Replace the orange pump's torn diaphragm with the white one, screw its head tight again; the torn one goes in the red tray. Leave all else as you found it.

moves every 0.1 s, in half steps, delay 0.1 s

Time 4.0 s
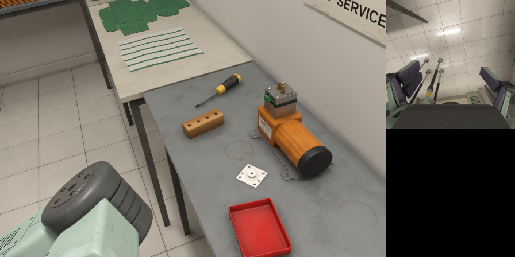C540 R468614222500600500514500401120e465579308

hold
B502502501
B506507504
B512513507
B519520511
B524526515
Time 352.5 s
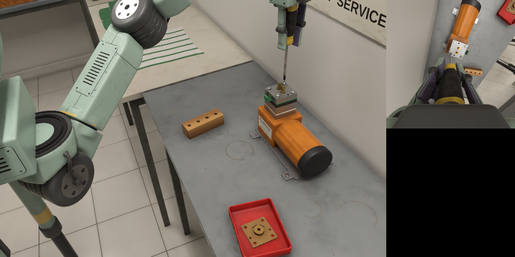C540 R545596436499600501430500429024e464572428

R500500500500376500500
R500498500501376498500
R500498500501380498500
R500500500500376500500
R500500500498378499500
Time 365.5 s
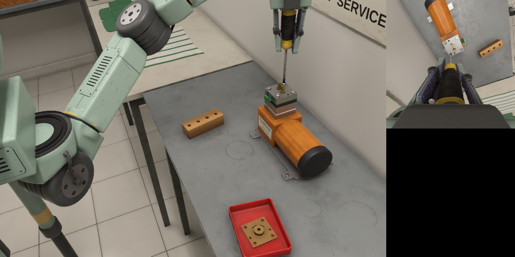C540 R545598436501600501402500522024e465578431

R502508501499616502500e498506503
R500508500500576500500e498504503
R500508500500532500500
hold
hold
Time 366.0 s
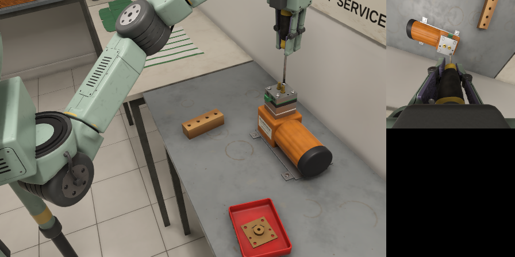C540 R545598436501600501437500578024e464578432

R502496501499488502500
R502488501499470502500e503484488
R500486500500432500500e497480489
R498492499501398498500e494484494
R500498500500380500500e497488493
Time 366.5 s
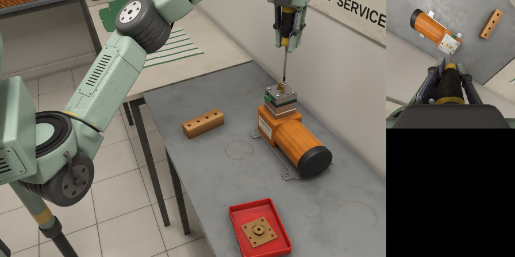C540 R545596436500600501414500551024e465576430

R502500501500378500500
R501500498500378500500e498488492
R500500500501380498500
R500498500501378498500e494486494
R500500500498376499500
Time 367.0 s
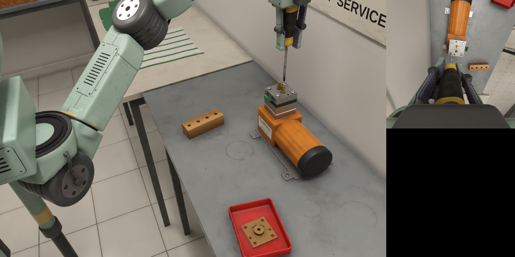C540 R545596436500600501416500446024e464573429

R500500500498376499500e495486492
R500500500500380500500
R500498500500378500500
R500498500500376500500
R500500500500376500500
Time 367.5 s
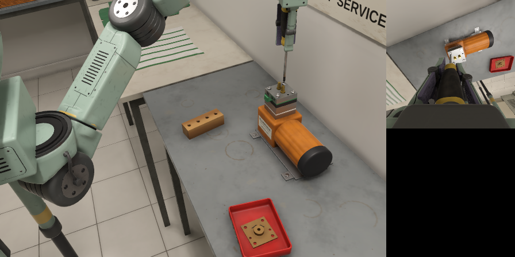C540 R545596436499600500513500401024e463570427

R500500500500378500500
R500500500500378500500
R500500500500378500500e498502503
R500500500501378498500
R499500502500378500500
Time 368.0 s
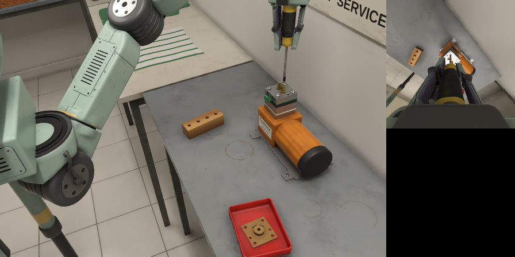C540 R545596436500600499595500469024e462569427

R499498502500378500500e500502500
R500500500500386500500
R500512500500416500500e498512511
R500518500500450500500e497520517
R500514500500478500500e499516513
